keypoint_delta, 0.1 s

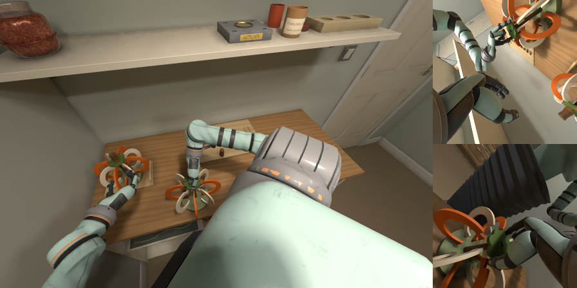R -96 583 311, -23 97 -2, 3 -1 -100, 37, tips 13 8 104, 13 78 106, 5 38 53. L -292 445 240, -55 25 79, -82 -2 -57, 35, tips 12 -15 104, 18 -63 105, 3 -63 105. Base. Head -57 49. Camera 750, 0 76 65, 100 0 0

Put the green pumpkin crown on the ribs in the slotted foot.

R500500500500501484499501515t499512499i500488501m500500501 L500500500496500497504500502t500500500i500500500 B500500500
